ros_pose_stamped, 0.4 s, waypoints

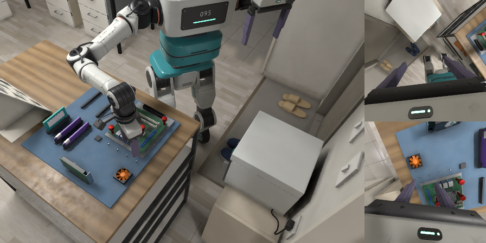R 492 -423 94, -1 1 -100, -98 -19 1, 64. L 346 136 327, 0 0 -100, 0 -100 0, 128. Base. Camera 1029 -497 903, -56 28 -78, 38 92 6
right_pose: {position: {x: 0.4917, y: -0.4226, z: 0.0941}, orientation: {x: -0.770, y: 0.638, z: 0.006, w: 0.001}}
right_gripper: {position: 0.0639}
left_pose: {position: {x: 0.3464, y: 0.1360, z: 0.3268}, orientation: {x: 1.000, y: 0.000, z: 0.000, w: 0.000}}
left_gripper: {position: 0.1280}
base: {forward: 0.0000, left: 0.0000, turn_left: 0.000}

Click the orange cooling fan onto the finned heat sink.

right_pose: {position: {x: 0.5481, y: -0.4703, z: 0.0671}, orientation: {x: -0.878, y: 0.479, z: -0.004, w: 0.002}}
left_pose: {position: {x: 0.3464, y: 0.1361, z: 0.3268}, orientation: {x: 1.000, y: 0.000, z: 0.000, w: 0.000}}
